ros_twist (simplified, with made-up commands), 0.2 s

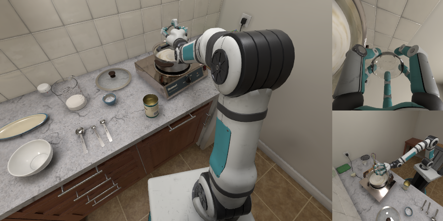R 812 -11 286, 100 -2 -6, 4 -59 81, 61, tips 0 -39 147, 37 -12 146, 22 31 146, -23 30 147, -37 -12 146. Base. Camera 16 173 642, 61 -11 -79, -18 -98 0

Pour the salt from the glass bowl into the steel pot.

twist: {linear: {x: 0.024, y: 0.002, z: -0.015}, angular: {x: 0.02, y: 0.74, z: 0.00}}
gripper: {position: 0.046}
thumb: {thumb_x: 0.000, thumb_y: 0.000, thumb_z: 0.000}
index: {index_x: 0.000, index_y: 0.000, index_z: 0.000}
middle: {middle_x: 0.000, middle_y: 0.000, middle_z: 0.000}
ring: {ring_x: 0.000, ring_y: 0.000, ring_z: 0.000}
little: {little_x: 0.000, little_y: 0.000, little_z: 0.000}
cmd_vel: {linear: {x: 0.000, y: 0.000}, angular: {z: 0.00}}
